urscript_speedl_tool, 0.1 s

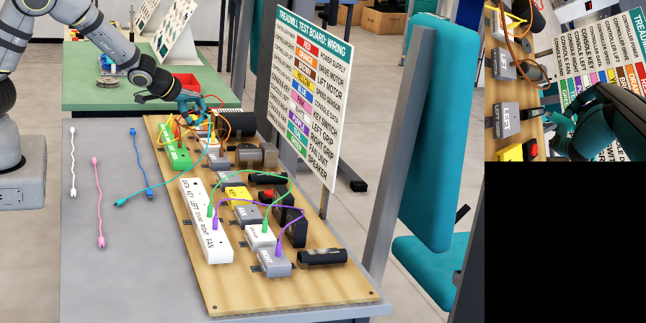R -66 543 1549, 46 87 -15, 63 -21 75, 1, tips 15 29 89, 16 48 91, 5 38 52. Base. Camera 1542, 3 38 92, 100 -7 0

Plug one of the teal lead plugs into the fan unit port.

speedl(in_tool([-0.212, -0.084, 0.160, 0.05, -0.74, -0.44]), a=5)
rq_move(255)
set_thumb([0.000, 0.000, 0.000])
set_index([0.000, 0.000, 0.000])
set_middle([0.000, 0.000, 0.000])
set_base([0.000, 0.000, 0.00])
